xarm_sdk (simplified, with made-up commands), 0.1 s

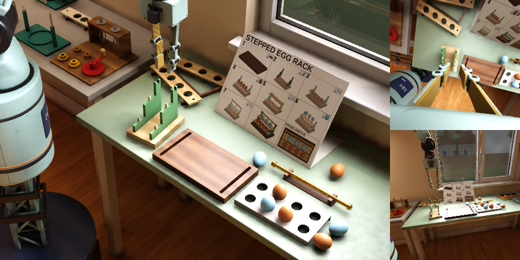R 535 -70 280, 0 0 -100, 71 -71 0, 33. Base. Camera 321 -1686 1390, 14 75 -65, 98 -18 1
arm.set_servo_cartesian([535.0, -69.8, 280.0, -179.9, 0.2, 45.1])
arm.set_gripper_position(162)
base.move(0.0, 0.0, 0.0)

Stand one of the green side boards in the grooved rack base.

arm.set_servo_cartesian([535.0, -69.8, 260.0, -179.9, 0.1, 45.1])
